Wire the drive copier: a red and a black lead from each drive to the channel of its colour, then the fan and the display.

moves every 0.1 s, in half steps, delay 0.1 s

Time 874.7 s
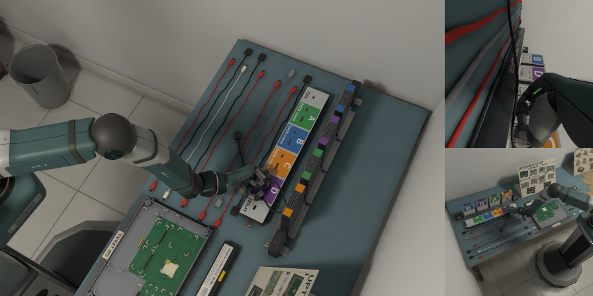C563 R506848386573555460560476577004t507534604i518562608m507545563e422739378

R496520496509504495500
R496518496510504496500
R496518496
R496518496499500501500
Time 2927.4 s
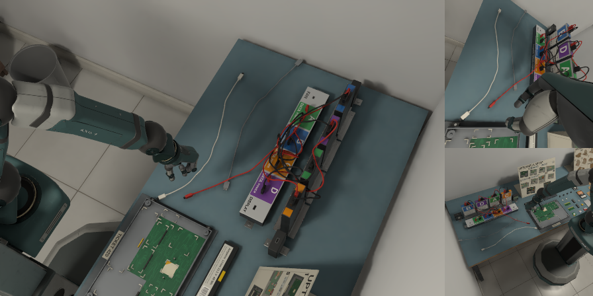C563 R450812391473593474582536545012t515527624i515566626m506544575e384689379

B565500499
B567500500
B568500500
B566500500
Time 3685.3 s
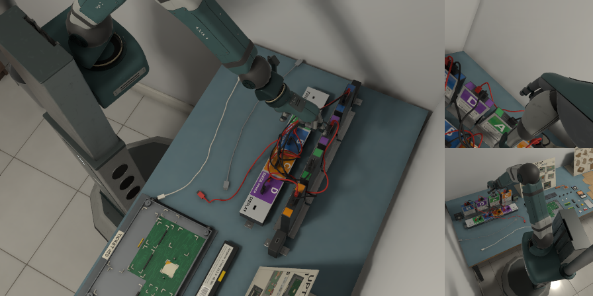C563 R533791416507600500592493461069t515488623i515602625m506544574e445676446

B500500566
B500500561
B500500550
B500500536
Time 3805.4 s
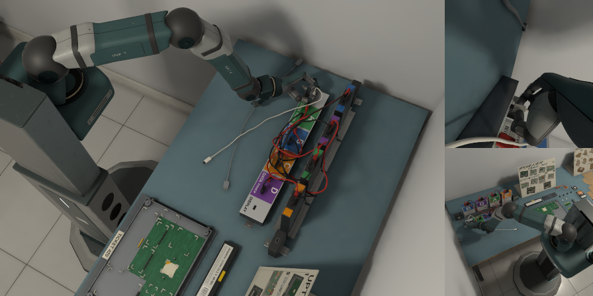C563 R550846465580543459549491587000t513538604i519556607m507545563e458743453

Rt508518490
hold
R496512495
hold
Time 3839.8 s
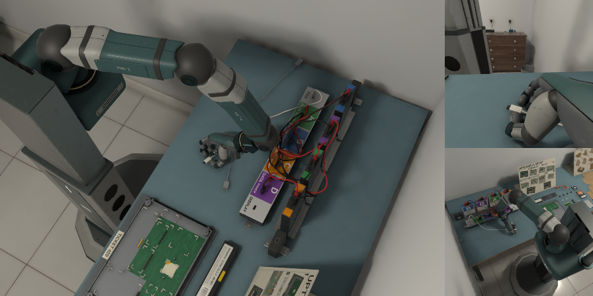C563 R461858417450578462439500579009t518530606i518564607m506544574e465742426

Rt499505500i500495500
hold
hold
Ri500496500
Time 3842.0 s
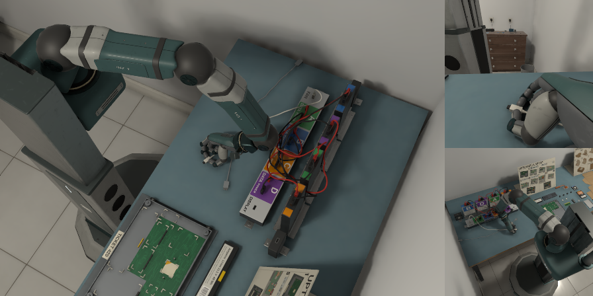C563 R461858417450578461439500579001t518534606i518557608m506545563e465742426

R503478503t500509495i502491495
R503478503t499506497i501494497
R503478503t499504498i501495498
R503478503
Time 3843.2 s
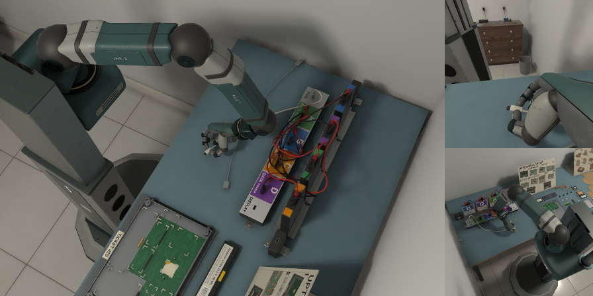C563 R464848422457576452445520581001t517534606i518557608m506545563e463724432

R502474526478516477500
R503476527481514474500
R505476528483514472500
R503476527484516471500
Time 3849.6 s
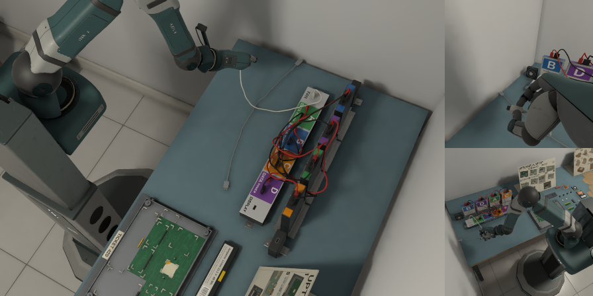C563 R488820482518579559596499472002t517534606i518557608m506545563e430695447

B439500515
B444501514
B452501512
B463501510
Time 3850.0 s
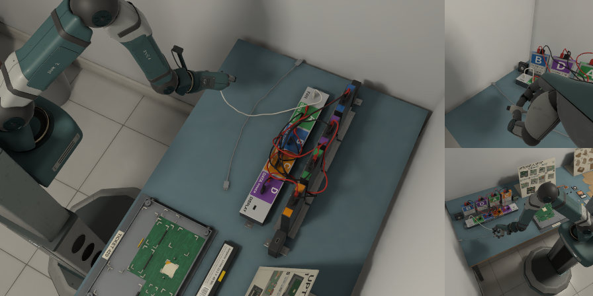C563 R473820465515579560597499476002t517534606i518557608m506545563e417696429

B476501509
B490501505
hold
hold
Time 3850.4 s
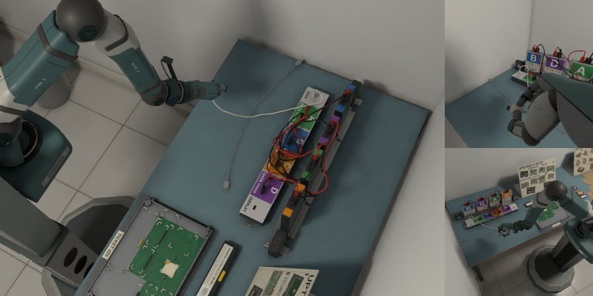C563 R469820462514579560597499478002t517534606i518557608m506545563e413696425

hold
hold
hold
hold
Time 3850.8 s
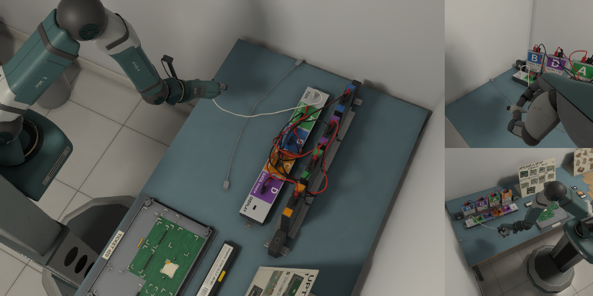C563 R469820462514579560598499478002t517534606i518557608m506545563e413696425

hold
hold
R534486492500504500500 B500500500
R568472488500508500500
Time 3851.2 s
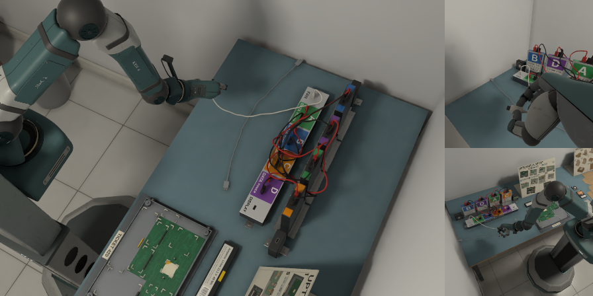C563 R471819462515579560597499477002t517534606i518557608m506545563e414695424

R581466483500510500500
R581464478500510500500
R578460475500510500500
R576456472500510500500
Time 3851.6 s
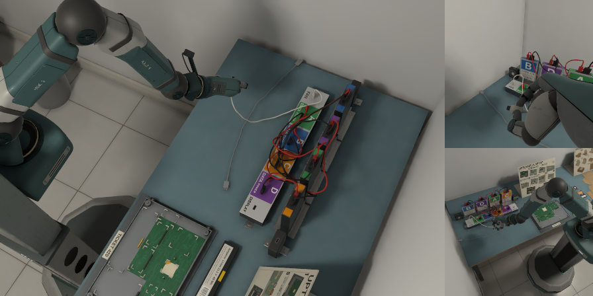C563 R489811458519579559595500470002t517534606i518557608m506545563e414693419

R574454469500510500500
R571452465500510500500
R567450463500510500500
R560452464500510500500
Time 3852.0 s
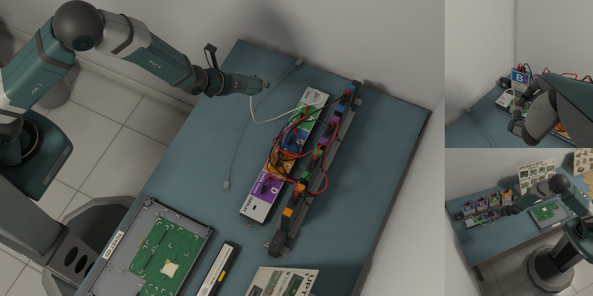C563 R504801451523579557593500463002t517534606i518557608m506545563e414691414

R540470476
R515488489
hold
hold
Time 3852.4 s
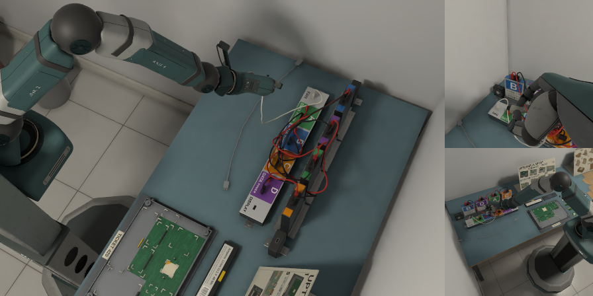C563 R509797448524579556592500460002t517534606i518557608m506545563e414690412

hold
hold
R542500499500502500500
R584498496500504500500
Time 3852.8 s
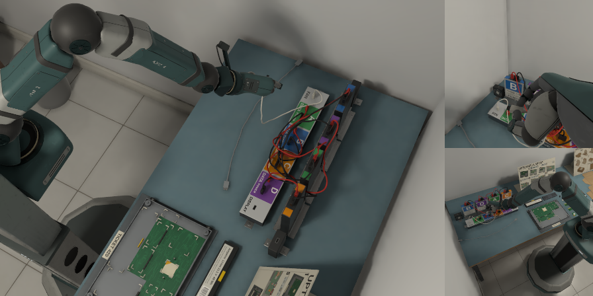C563 R512797448525579556592500460002t517534606i518557608m506545563e415692412

R603498492498506501500t501505498i501494496
R604496486500506500500t501506498i501493496
R600492481500506500500t501507497i502492495
R598490475499506498500t501508496i502491494
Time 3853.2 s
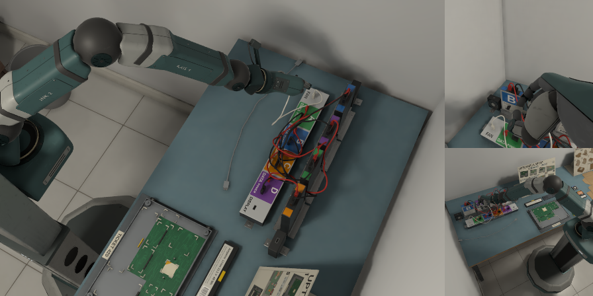C563 R534796446526579555590501456002t518534606i518557608m506545563e424704411

R599490470499506498500t501509496i502490494
R596494465500508500500t501511495i502489493
R588510461500508500500
R575532460499506498500
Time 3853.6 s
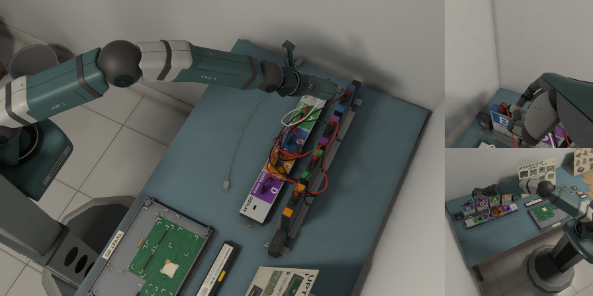C563 R554796440528580553588501452001t518534606i519557608m506545563e432722409

R549562469499504498500
R523580481
R505576489502502499500
R499564491t500509496i501491494
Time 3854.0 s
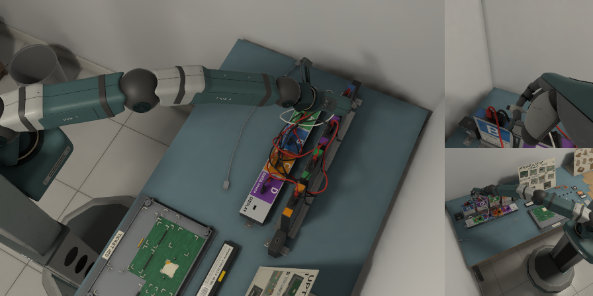C563 R560810435530580552587500450001t518534606i519557608m506545563e435742407

R497550492t500505498i501494496
R496538495t500504499i501495497
R499520498t500505498i501495498
R499508498500500500500
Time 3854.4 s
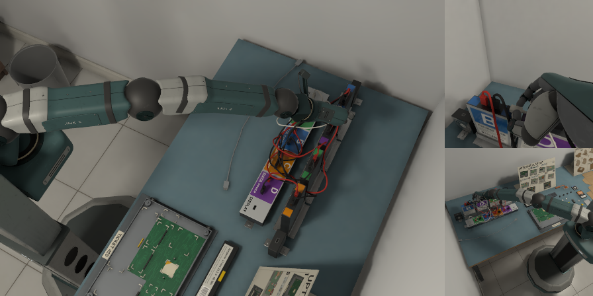C563 R559819434530580552587500450002t518534606i519557608m506545563e435749407

hold
hold
R500502500
R500506500t500504498i500496498
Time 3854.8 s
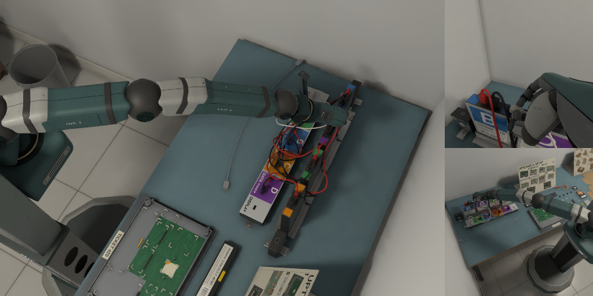C563 R559819434530580552586500450001t518534606i519557608m506545563e435749407

R500508500497498500500t500503499i500497499m500500502
Rm500499503
R500504500498498501500m500499504
R500504500
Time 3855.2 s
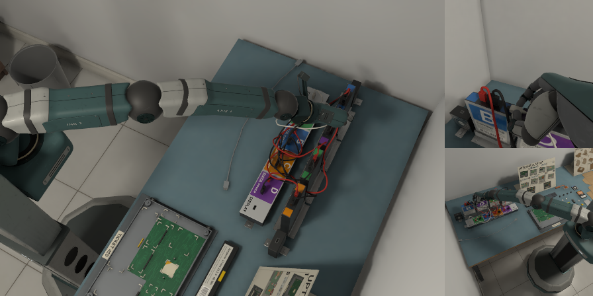C563 R560820434529581551587500451001t518534606i518557608m506544565e435751407

R499508498m500500502
R499508498
R500510500m500500501
R500512500t500502499m500500501
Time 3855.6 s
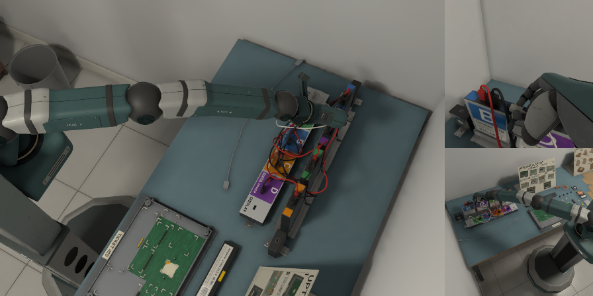C563 R559821434529581551587500451001t518534606i518557608m506544567e435753407

hold
Rm500500501
Ri500498499m500500501
Rm500500502
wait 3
Rt500504499i501496499
R500504500t500507497i501494497m500500499
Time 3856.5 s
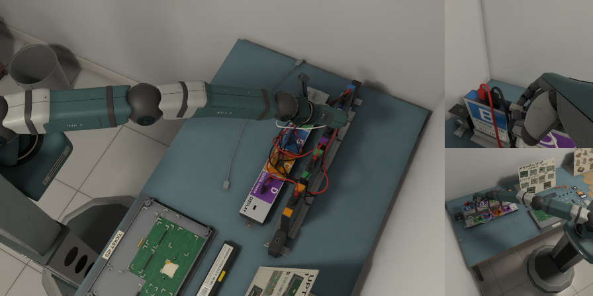C563 R559822434529581551587499451001t518534606i519557608m506544570e435753406

R500502500t500510496i501492496m500500497
hold
R498500501i502492496m500500497
Rm500500497
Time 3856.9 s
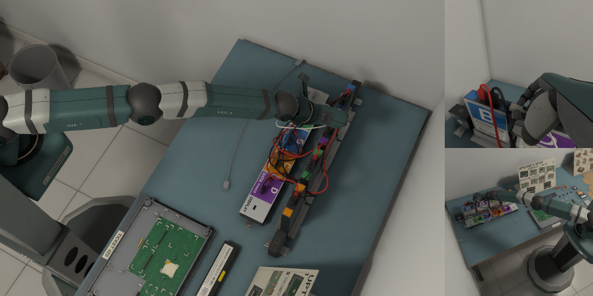C563 R559821434529581551587500451000t518535606i518557608m507544567e435752407

R500502500t500508497m500500497
Rt500505498i500495497
Rt500504498m500501498
Rt500505498
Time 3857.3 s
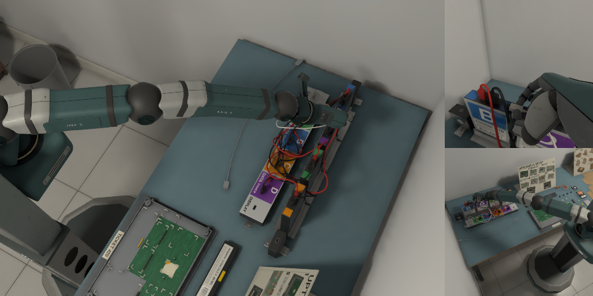C563 R559821434529581551587500451001t518535606i518557608m507544564e435752407

R500498500t500506497i501493497
R498484501t501507497i502493496
R500464503
R498438507t500504498i501495497
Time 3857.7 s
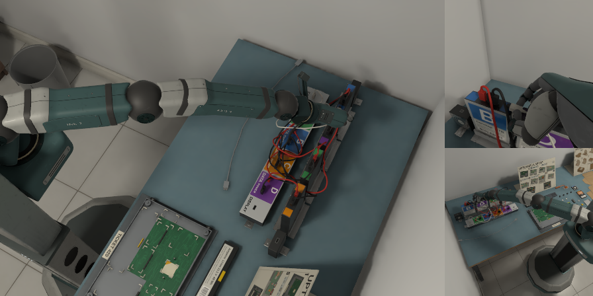C563 R559818434529581551587500451001t518535606i519557608m507545563e435748407

R489424515500498500500
R468426534501496502500
R442438550504494502500m500500501
R421454558504494502500
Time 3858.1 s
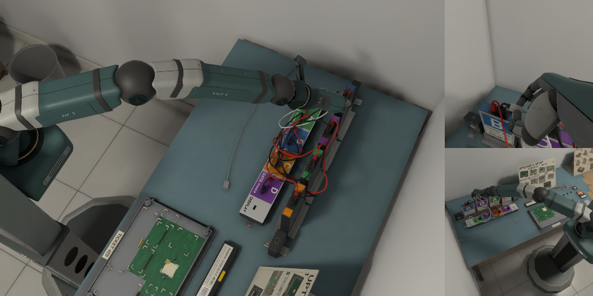C563 R553803441528580553588501453001t518534606i519557608m506545563e433726409

R410470556504494502500t501505498
R402482549501492502500t501506498i501494497
R398488540497488502500t501507497i501493496m500500499
R404492528487482499500t501508497i502492496
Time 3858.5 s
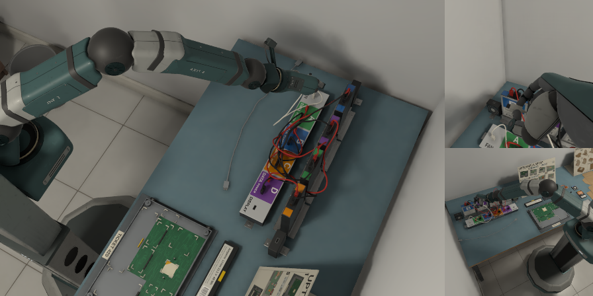C563 R532798450524580555591501458001t518535606i518557608m506545564e424705413

R417496519479476495500t501509496i502491495
R441502508475474493500
R464506499472474493500
R479506495471474491500t501508497i501492496
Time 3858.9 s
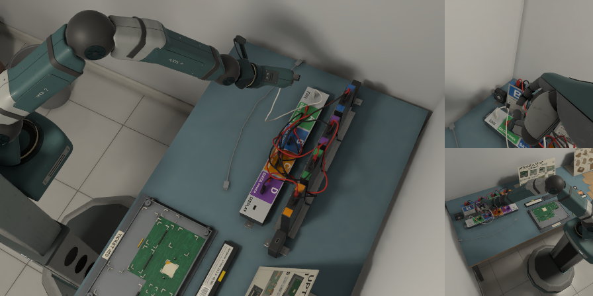C563 R519798451519587545597491476001t518535606i519557608m507545563e419697414

R484506492471476491500t500505498i500495497
R486506491471476491500t500504498
R487504489473476490500
R486504488473476490500m500500501
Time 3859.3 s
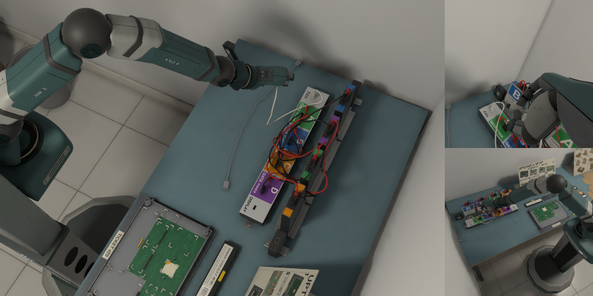C563 R516800448519594529598481497001t518535606i518557608m507545563e417695413

R488504487471476491500
R488504487471476491500
R488504487471476491500
R489504485471476491500
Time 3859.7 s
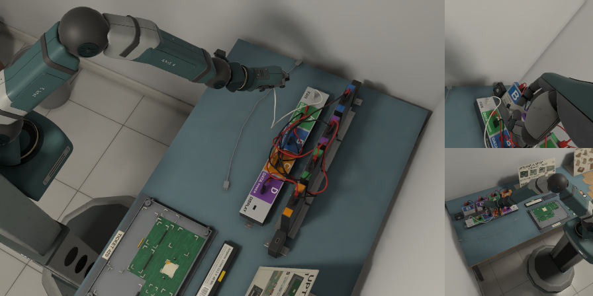C563 R513801445522597512595476519001t518535606i518557608m506545564e416693413

R489502485471476491500
R489502485473476490500
R489502485473478490500
R491502484471478491500
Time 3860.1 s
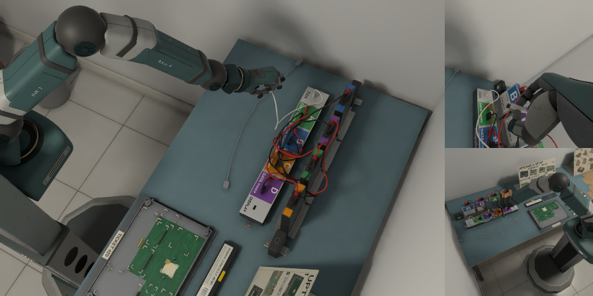C563 R511801441528596496588475540001t518535606i518557608m506545564e415692412

R491500484471476491500
R491500484471476491500
R491500484471476491500
R491498484471478491500
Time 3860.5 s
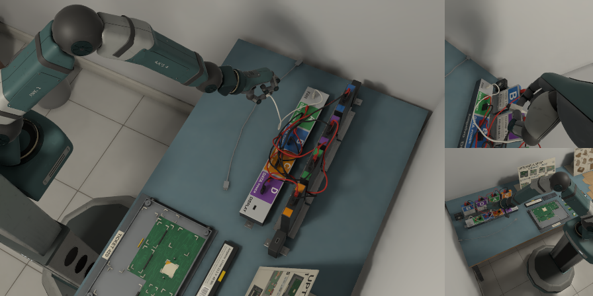C563 R510801437537591482578481559001t518535606i518557608m506545564e414691412

R491498484471478491500
R492498486470478490500
R494498485470476490500
R494498485471478491500
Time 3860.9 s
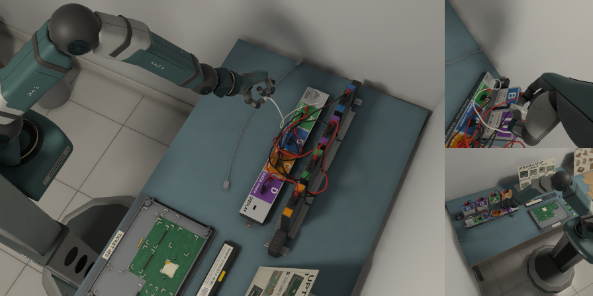C563 R508800434547583470565490575001t518535606i518557608m506545564e413689411

R494496485471478491500
R492494486471478491500
R492494486470478490500
R494494485470478490500
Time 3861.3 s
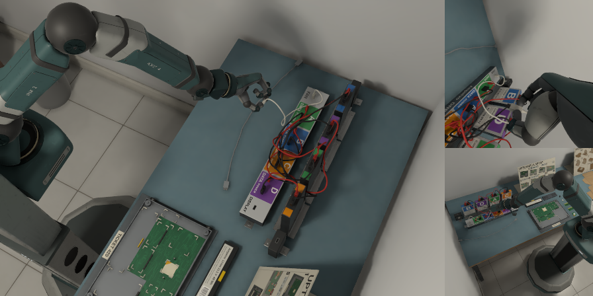C563 R507799430559571462552503586001t518535606i518557608m506545564e412688410

R495496486471480491500
R497496492482488496500
hold
hold
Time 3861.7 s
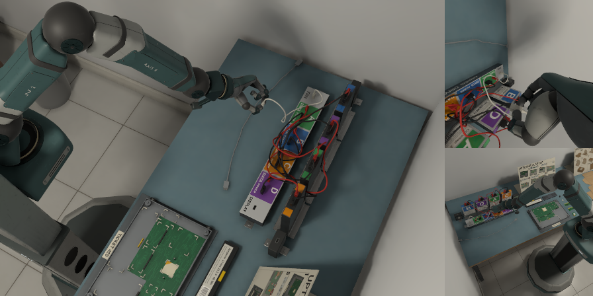C563 R507798428565564459543513589001t518535606i518557608m506545564e412687410

R500500500500500500500
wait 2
B506500500
B518500500
B531500500
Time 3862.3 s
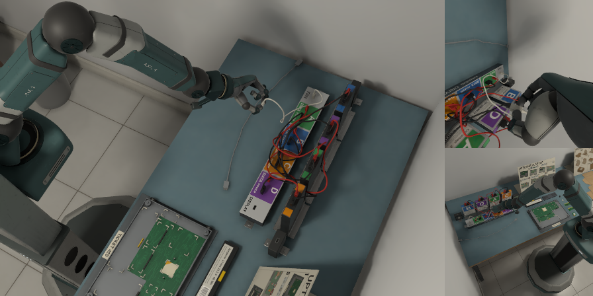C563 R507798429565564459543513589001t518535606i518557608m506545564e413687413

B542500500
B551500500
B558500500
B563500500
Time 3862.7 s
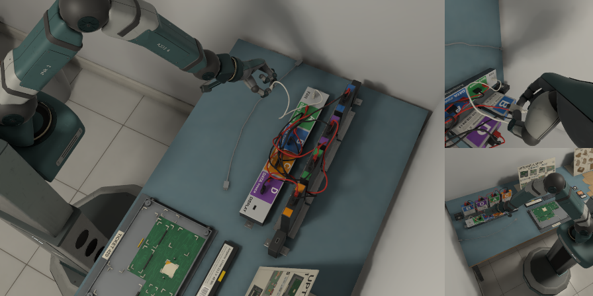C563 R516798447565564459543513589001t518535606i518557608m506545564e422687431

B565500500
B564500500
B561500500
B556500500
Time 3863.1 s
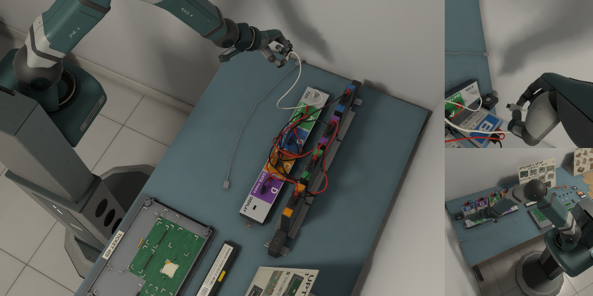C563 R528798472565564459543513589001t518535606i518557608m506545564e434687456

B547500500
B536500500
B525500500
B512500500
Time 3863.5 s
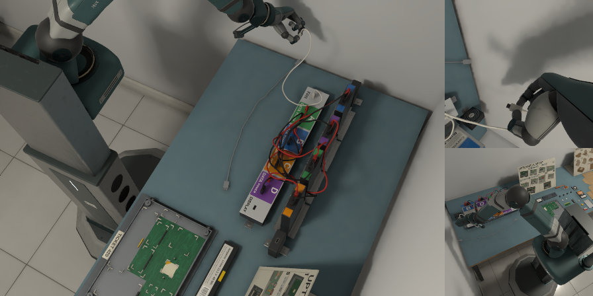C563 R537798488565564459543514589001t518535606i518557608m506545564e442687471

hold
R498498497
hold
hold
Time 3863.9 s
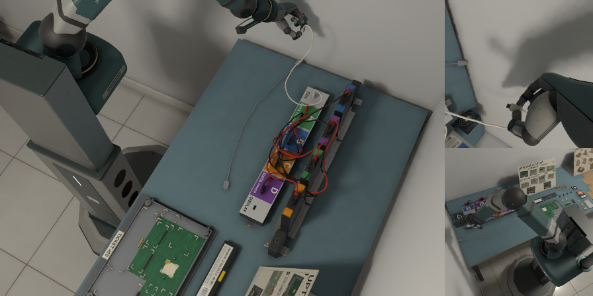C563 R537798489565564459543513589001t518535606i518557608m506545564e442687471

hold
hold
hold
hold
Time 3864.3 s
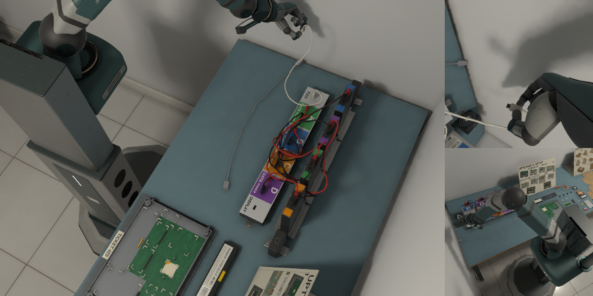C563 R537798489565564459543513589001t518535606i518557608m506545564e442687471

R530526493503502490500
R561550485506506481500
R574566479506506478500t500505498
R568568475505508476500t500506498i501494497
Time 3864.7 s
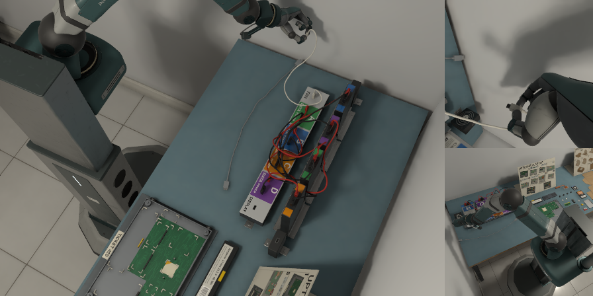C563 R546804488569559459547507588001t518535606i518557608m506545564e451698471

R565566470505508476500t500507497i501493496m500500499
R567560466505508479500
R569550462503508488500t501508496i502492495
R567538463501508494500t501509496i502491495
